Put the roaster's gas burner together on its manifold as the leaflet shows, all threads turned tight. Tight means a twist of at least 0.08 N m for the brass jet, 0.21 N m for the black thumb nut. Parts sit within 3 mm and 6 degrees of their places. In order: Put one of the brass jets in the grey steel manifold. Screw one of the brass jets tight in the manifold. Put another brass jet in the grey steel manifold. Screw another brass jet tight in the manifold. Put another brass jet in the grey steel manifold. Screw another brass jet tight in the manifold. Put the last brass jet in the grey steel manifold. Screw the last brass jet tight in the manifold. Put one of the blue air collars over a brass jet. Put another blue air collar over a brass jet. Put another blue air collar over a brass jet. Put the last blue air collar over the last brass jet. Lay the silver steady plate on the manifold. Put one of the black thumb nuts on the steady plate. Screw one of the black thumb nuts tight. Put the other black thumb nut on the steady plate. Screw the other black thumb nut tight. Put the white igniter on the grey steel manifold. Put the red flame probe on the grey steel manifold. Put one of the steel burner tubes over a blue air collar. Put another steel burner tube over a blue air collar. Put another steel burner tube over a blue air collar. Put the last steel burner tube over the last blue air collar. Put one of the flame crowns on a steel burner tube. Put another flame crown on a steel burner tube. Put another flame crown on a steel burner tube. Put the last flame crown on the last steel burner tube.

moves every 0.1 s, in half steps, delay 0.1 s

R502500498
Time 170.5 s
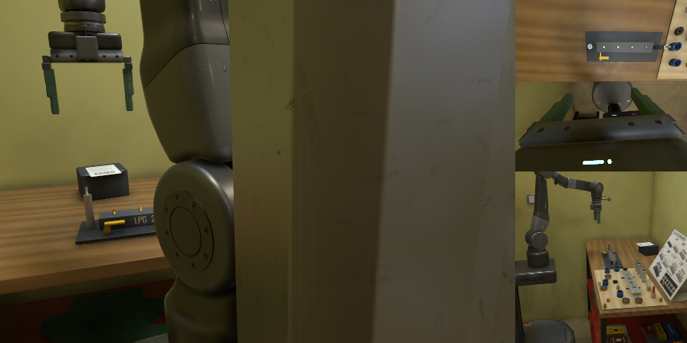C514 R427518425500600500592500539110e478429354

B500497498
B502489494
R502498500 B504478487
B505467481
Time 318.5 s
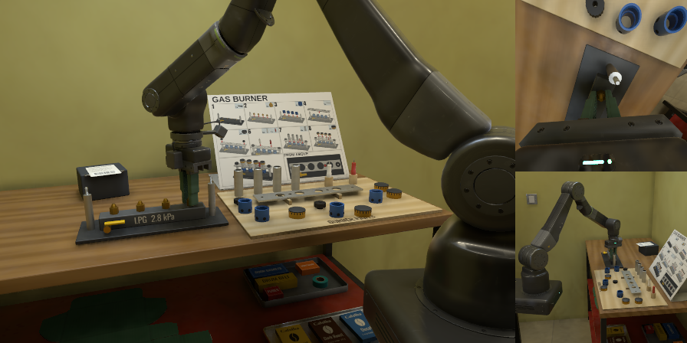C514 R461573459500600500554500416015e514456410

R503498499500550500500
R503498499500538500500
R503498499500536500500
R503498499500536500500
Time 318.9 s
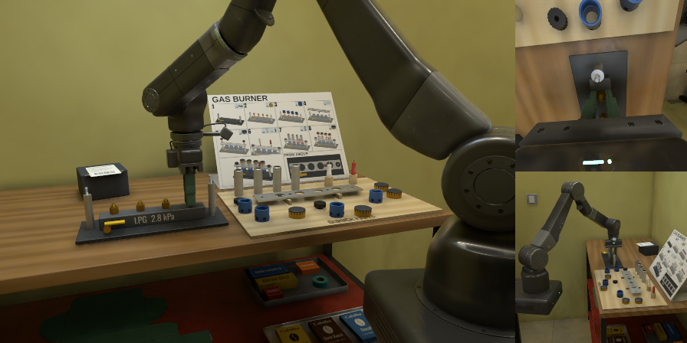C514 R461573460500600500528500404016e514456410

R503498499500534500500
R501498498500522500500
hold
hold
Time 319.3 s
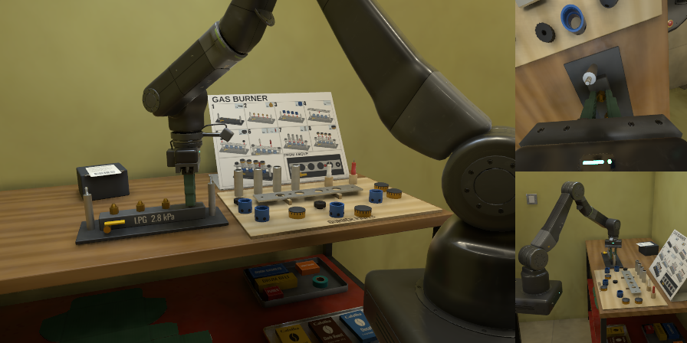C514 R462573460500600500509500400017e514456410

R501498498500502500510
hold
hold
hold
hold
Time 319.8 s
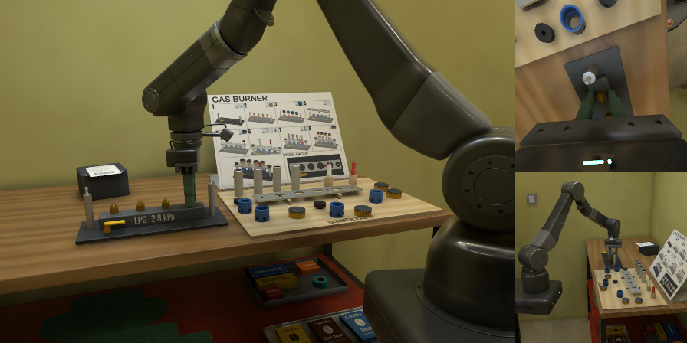C514 R462573459500600500508500400026e514456410

hold
R504476500
R506452502502496501500
R515436502502488501500
R523436505500480500504
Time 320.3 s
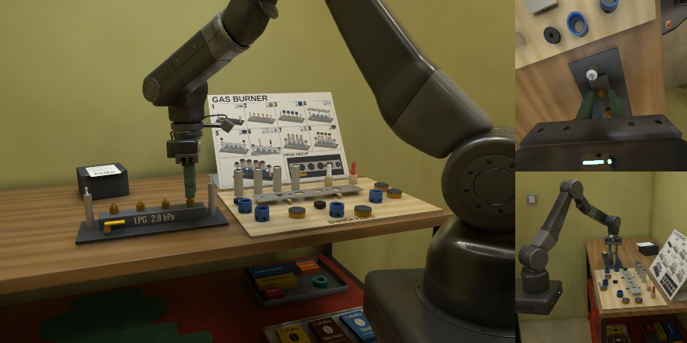C514 R462566460500600500511500401026e516454408

R526450507500476500500
R528466508501474498506
R530478509501474498500
R531484510500472500509
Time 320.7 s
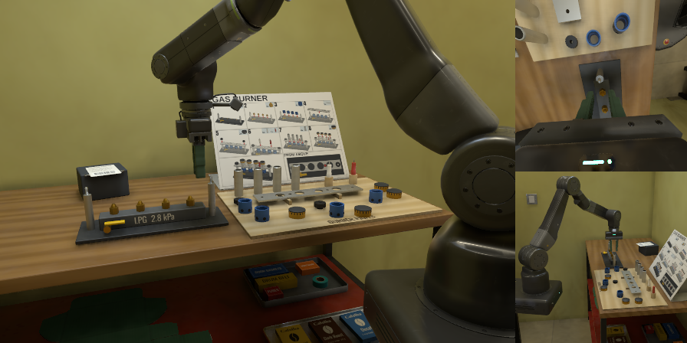C514 R468557462500600501529501404032e523448406

R534490510500470500500
R537494509500468500500
R539496510500464500500
R539498513500464500505
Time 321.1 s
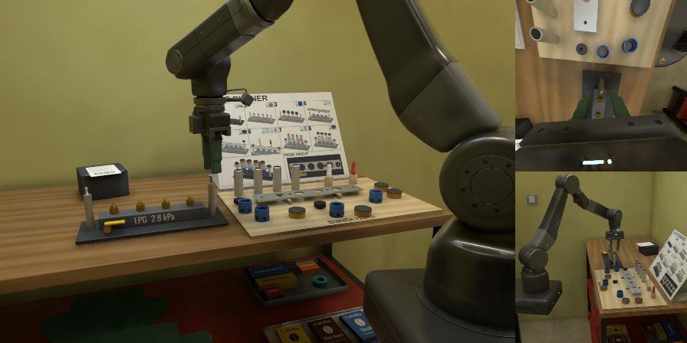C514 R475555464500600501551501414035e527446407

R541502514500464500500
R539506513500464500503
R537510509501468498500
R532512509501470498500
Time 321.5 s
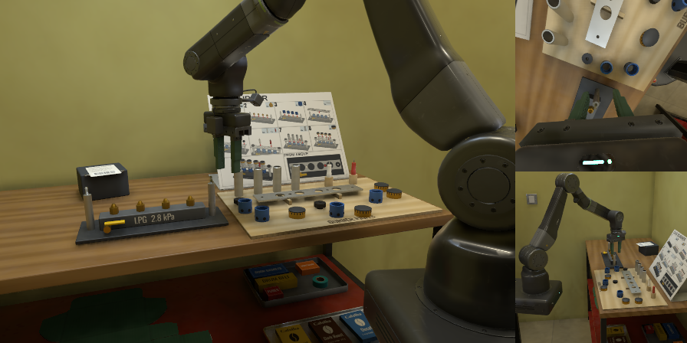C514 R484556467500600500573501431043e531444408

R532516509500472500500
R530524509500474500503
R526538507500478500500
R523550505500482500500
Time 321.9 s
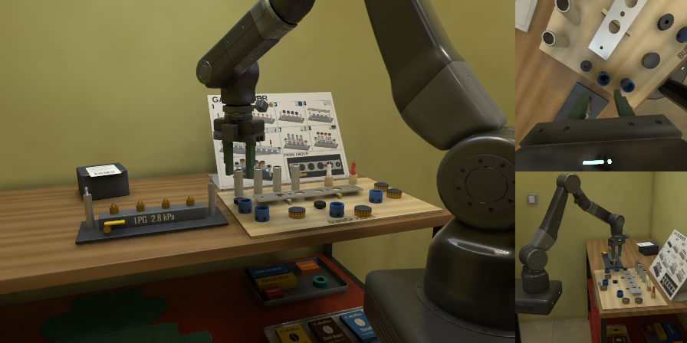C514 R490561469500600501585500448046e533444410

R514546504500488500500
R507534500
R503516499
R501504498
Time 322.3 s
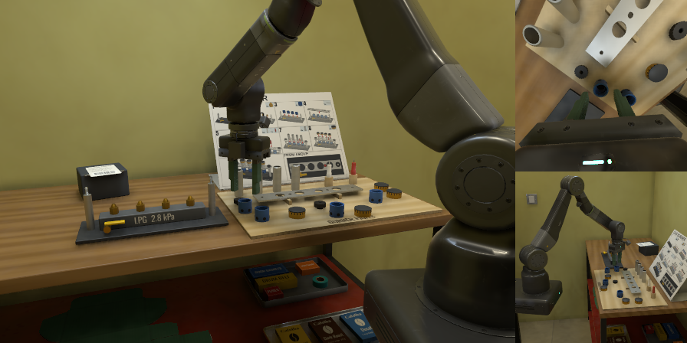C514 R492570470500600500589500454046e530448414

hold
hold
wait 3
R501518498
R501536498
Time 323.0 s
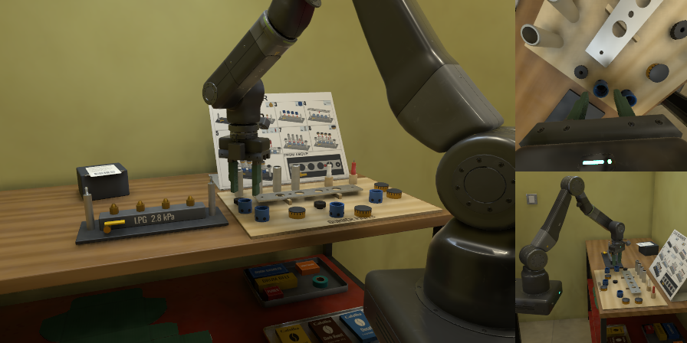C514 R492571470500600501589500454046e529448414

R501540498
R501532498
R501516498
hold
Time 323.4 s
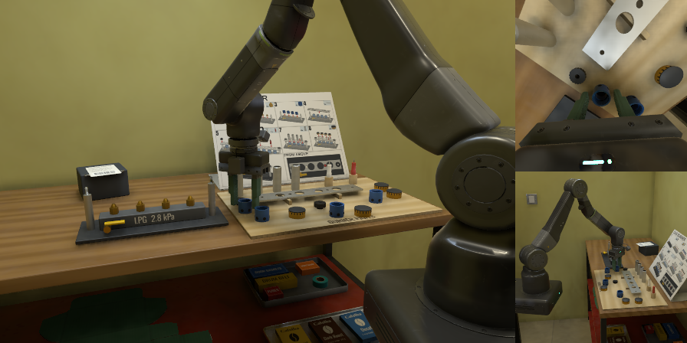C514 R492579470500600500589500454046e526452418

hold
R504498498500500500460
R504500498500500500460
R503498499500500500460
R501498498500500500462
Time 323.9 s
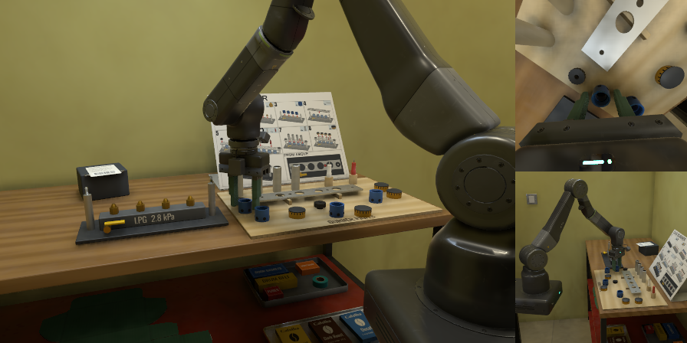C514 R492579470500600500589500454032e526452418

hold
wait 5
R501478498
R498458499
R485448502
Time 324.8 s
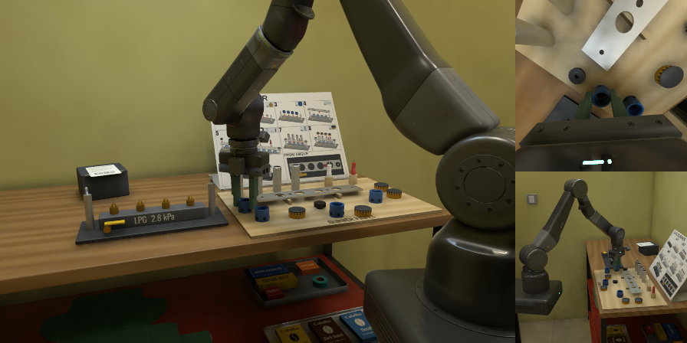C514 R492578470500600500589500454032e526451417

R466442505
R446434506
R431428508
R422428507
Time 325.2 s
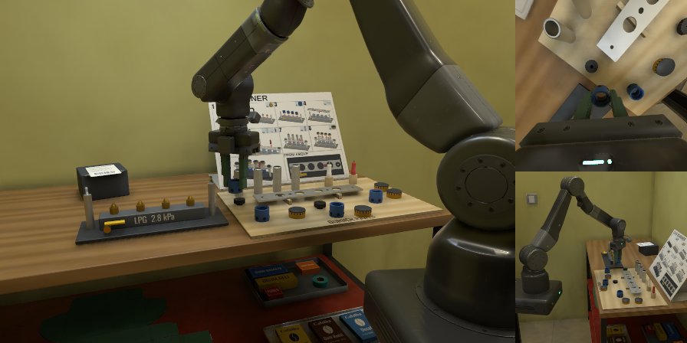C514 R484565471500600500589500454032e528448413

R416434501
R410444485
R406456473
R406468462
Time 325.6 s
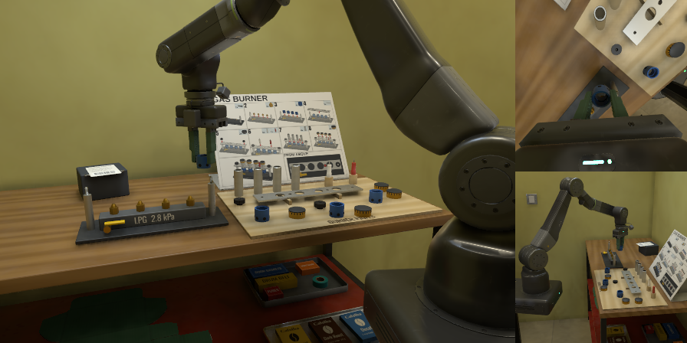C514 R466551471500600500589500454032e522450411

R407480453
R408488444
R410496440
R416502442
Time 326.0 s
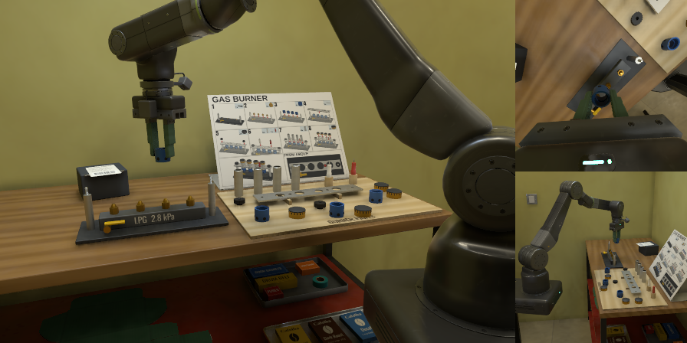C514 R444546461501600500589500454032e512456406

R423510446
R436520455
R452530464
R472532480
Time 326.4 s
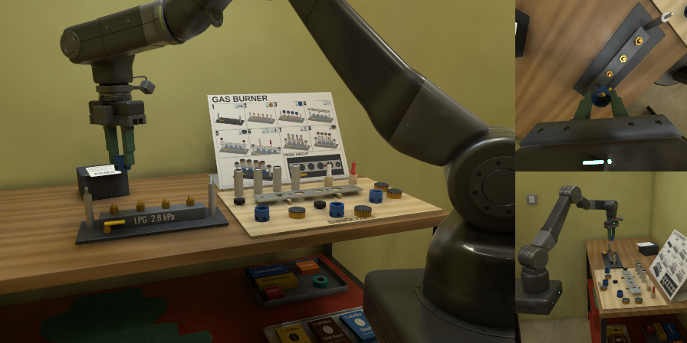C514 R427549450501600500589500454032e502463402

R491528492
R501516498
hold
hold
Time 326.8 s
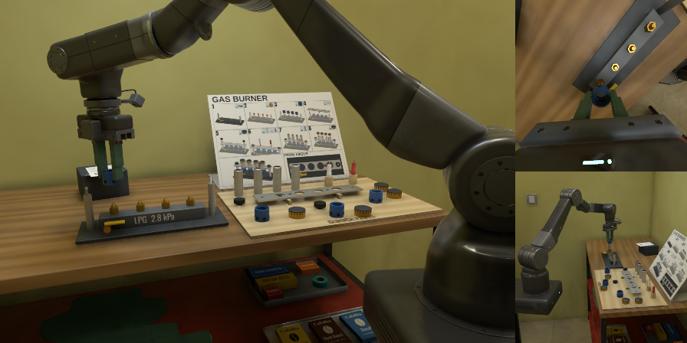C514 R423555447500600500589500454032e498467401

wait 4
R501516498
R501536498
R501546498
R501542498
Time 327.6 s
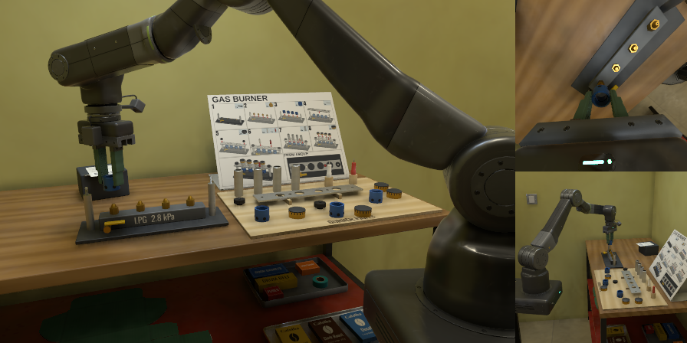C514 R423559447500600500589500454032e497468402

R501534498
R503524499
R503520499
R503520499
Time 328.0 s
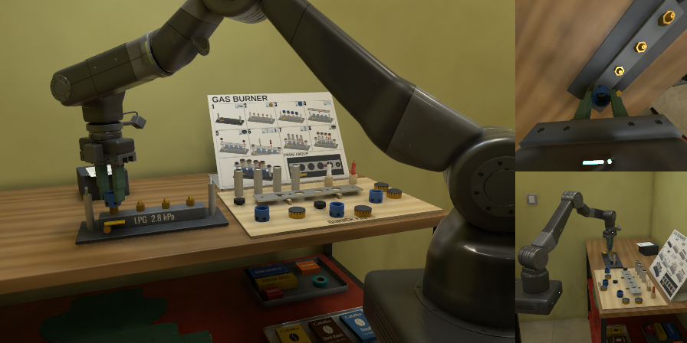C514 R423567447500600500589500454032e495471402

R501518498
R501512498
R501506498
R503500499
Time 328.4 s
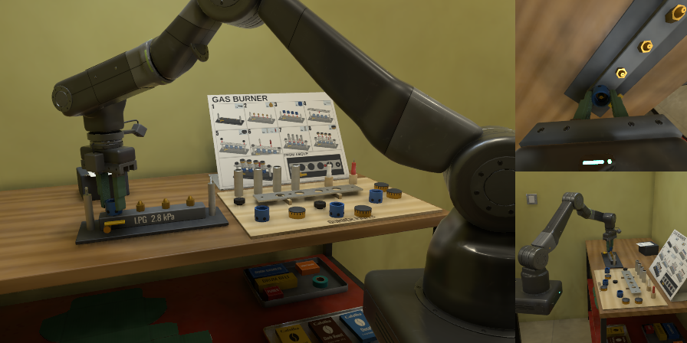C514 R423571447500600500589500454032e494473403

hold
hold
R503500499500500500511
hold
hold
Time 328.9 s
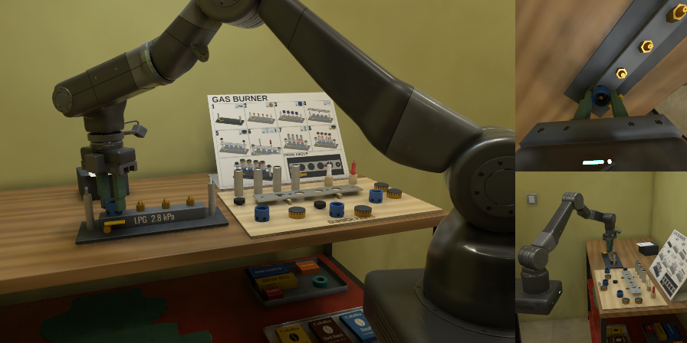C514 R423571447500600500589500454033e494473403

hold
hold
hold
R504476498
R508456498
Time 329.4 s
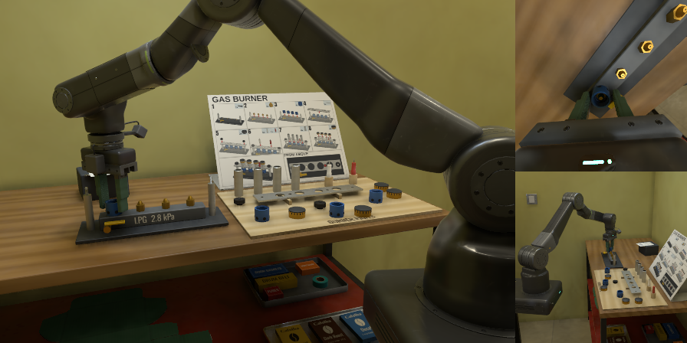C514 R423571447500600500589500454043e494473403

R520446498
R537450498500500500503
R559460497
R579472495
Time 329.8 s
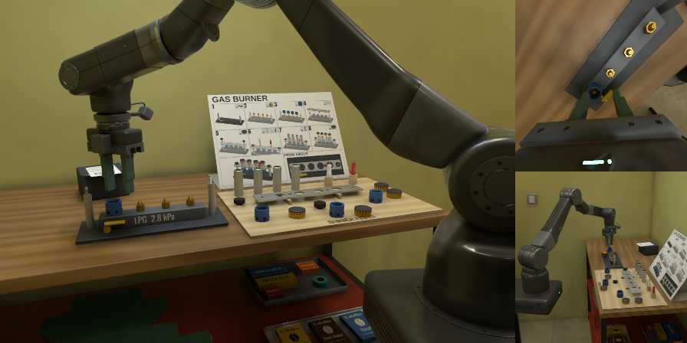C514 R429561447500600500589500454043e500466401

R593482500
R600490502
R603494506
R602494511
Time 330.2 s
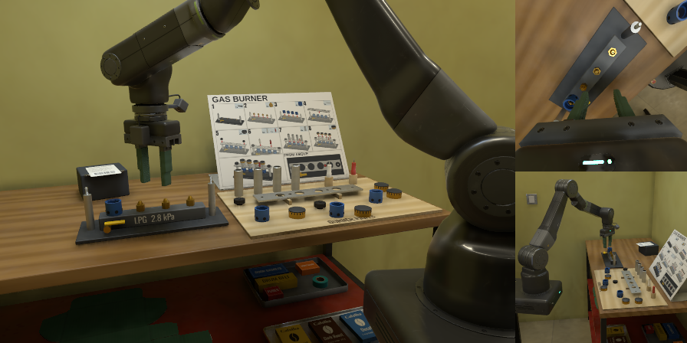C514 R449558447500600500589500454046e513453400

R603494513
R604494516
R604494519498498499500
R601496519
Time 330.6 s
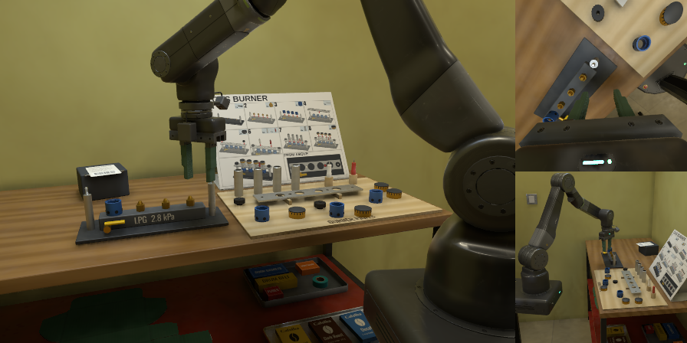C514 R472557451500600500589500454046e526444400

R599500520
R595506518
R583518515
R568530512
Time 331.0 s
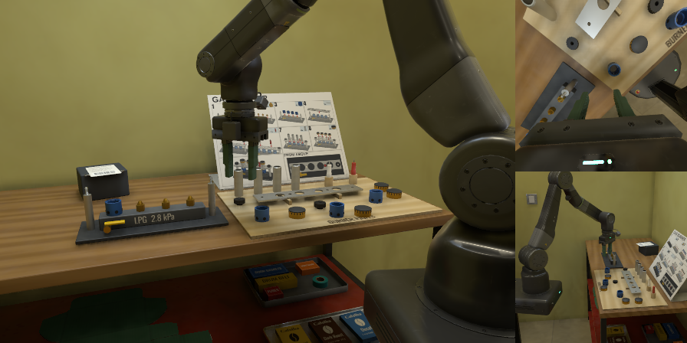C514 R493558455500600499589500455046e537439401

R548544509
R532550506
R515544502
R504530500
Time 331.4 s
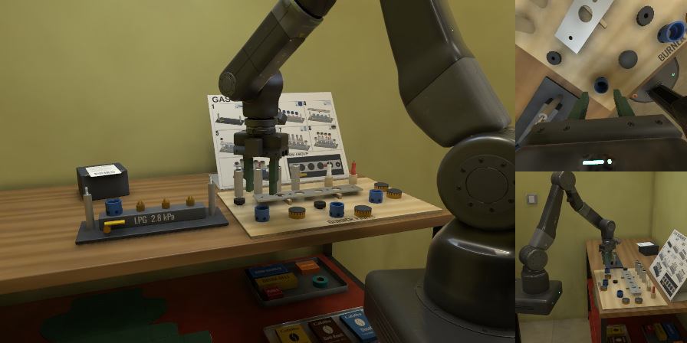C514 R502567457500600499589500455046e538440405

R503516499
hold
hold
hold
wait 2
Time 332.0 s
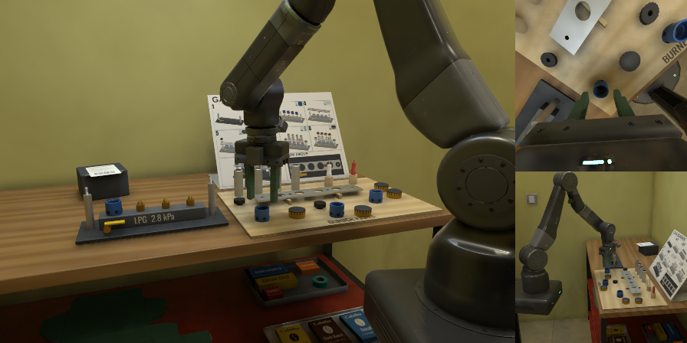C514 R502571457500600500589500455046e536442407

hold
R501518498
R499538497
R499540497
R501530498502500501500
R501516498
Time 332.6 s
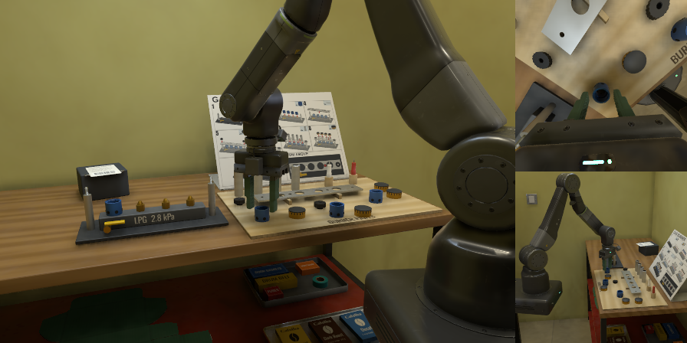C514 R502578457500600500589500455046e531445410

hold
hold
R503500499500500500460
R503500499500500500460
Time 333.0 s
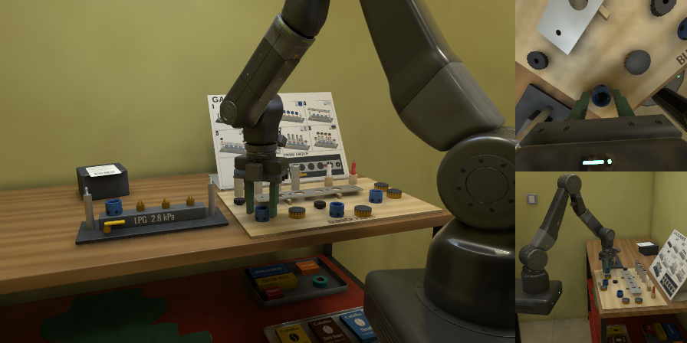C514 R502579457500600500589500455046e531445411

R501498498500500500460
hold
hold
hold
hold
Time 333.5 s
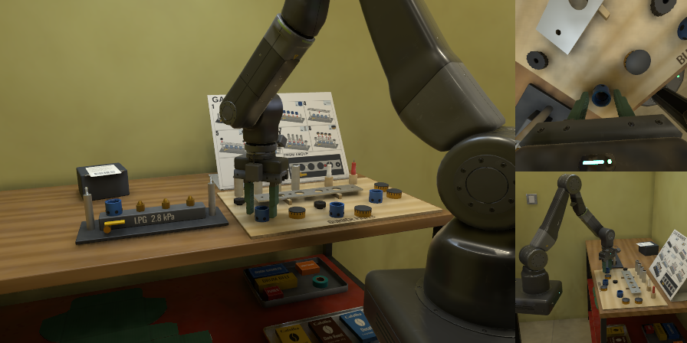C514 R502579456500600500589500455046e531446411

hold
R503500499500500500466
hold
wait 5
R503482499
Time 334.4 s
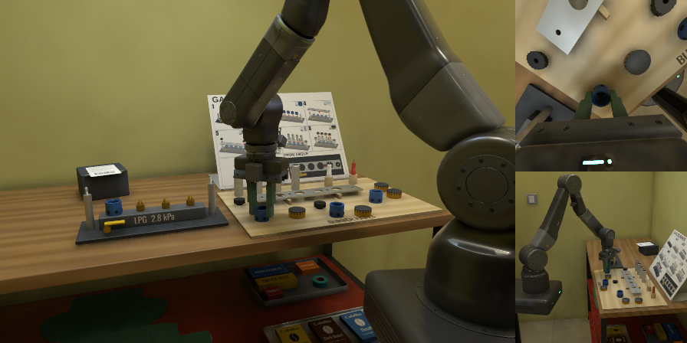C514 R502579456500600500589500455031e531446411

R501466498
R489460495
R472462492
R451462488
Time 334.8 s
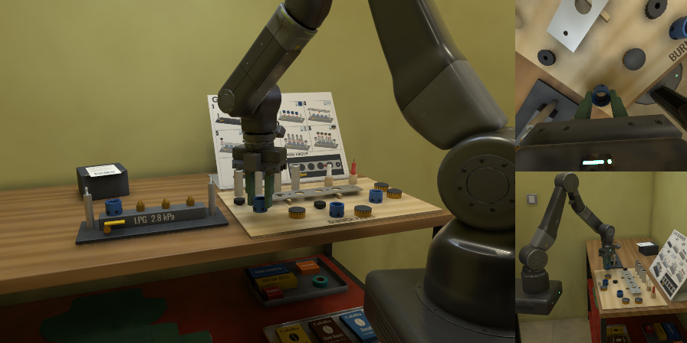C514 R500573456500600500589500455031e533443408

R432460483
R419460482
R413462480
R409464483
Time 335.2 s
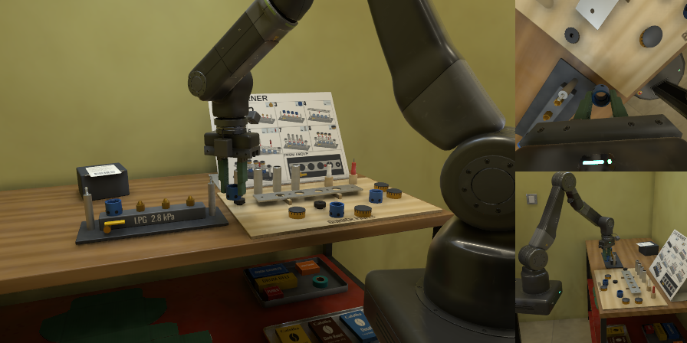C514 R481563452501600500589499455031e529443402

R410464485
R409464490
R409462494
R408464499
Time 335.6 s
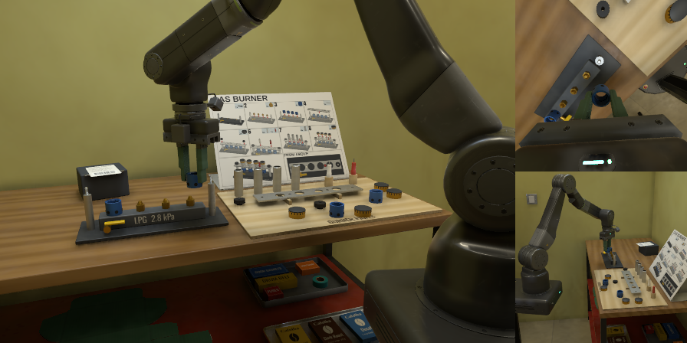C514 R461556450501600500589499455031e521447400

R411466503
R416472506
R424482504
R443500504
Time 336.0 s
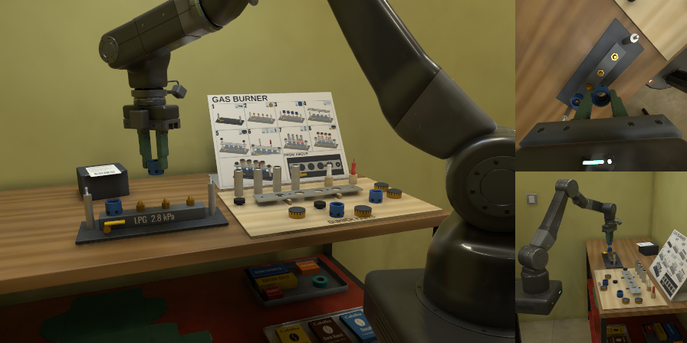C514 R444550451501600500589499455031e514453401

R463514502501502503500
R481522500
R494522498
hold
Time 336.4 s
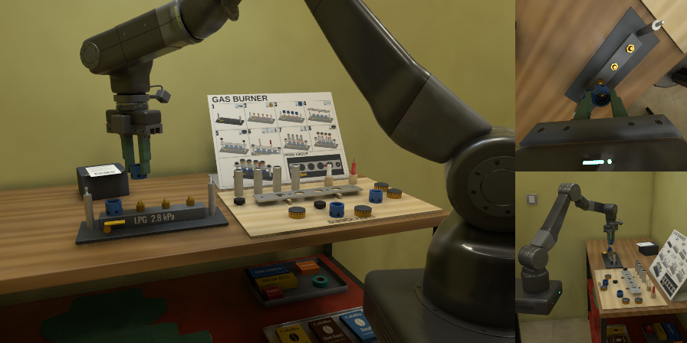C514 R436554451500600500589500454031e507458402

R500502500
hold
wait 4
R504518498
R502536497
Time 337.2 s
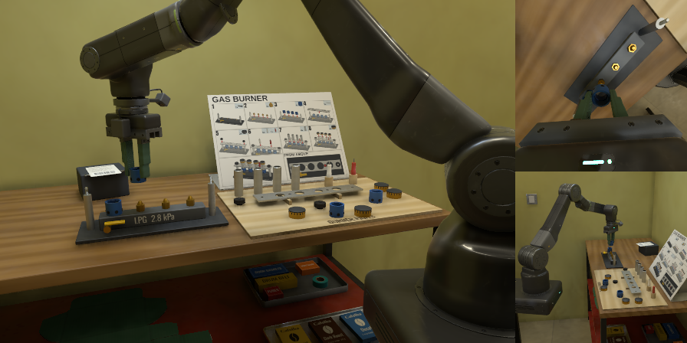C514 R436555451500600500589500454031e506459403

R501546498
R501544498
R503534499
R503524499
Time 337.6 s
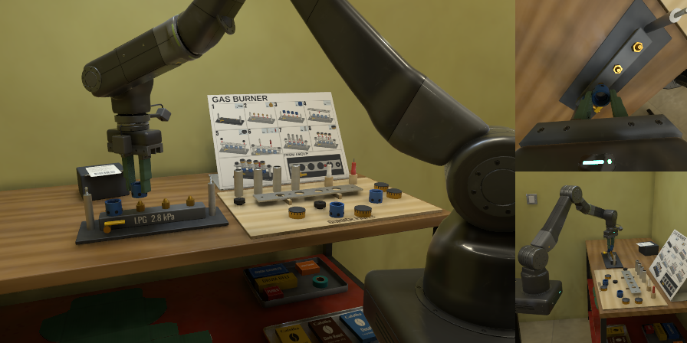C514 R436564451500600500589500454031e504462404

R501522498
R501520498
R501516498
R503512499
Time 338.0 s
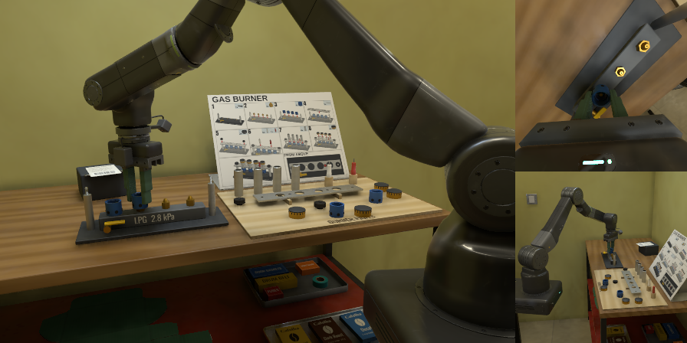C514 R436570451500600500589500454031e502465405

R503506499
hold
hold
R501500498500498500512
hold
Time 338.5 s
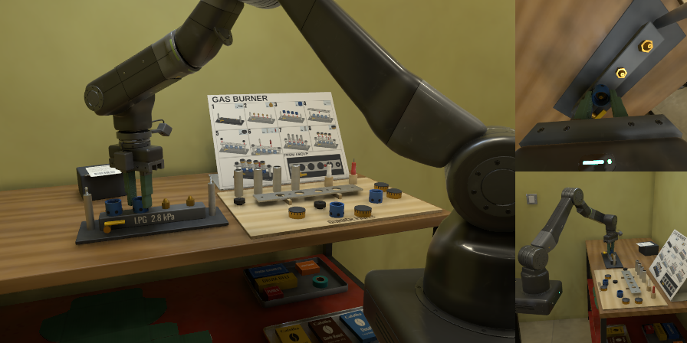C514 R436571451500600500589500454031e501465405

R503500499500500500500
hold
hold
R501498498
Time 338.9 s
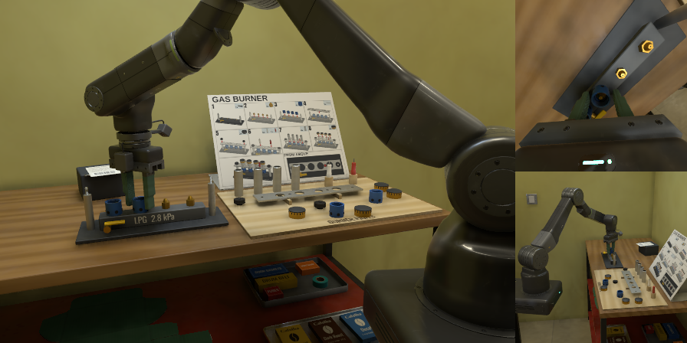C514 R436572451500600500589500454043e501465405

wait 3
R504478500
R510458499
R524448499500502500500
R543452499
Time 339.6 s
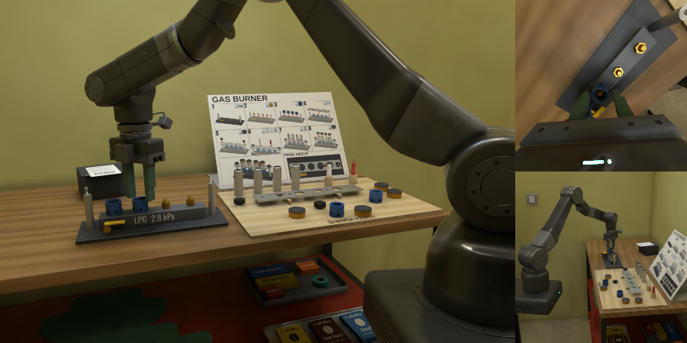C514 R437566451500600500589500454043e503463404

R565464501500504500500
R584476501500506500500
R599486501500508500500
R604494500500508500500
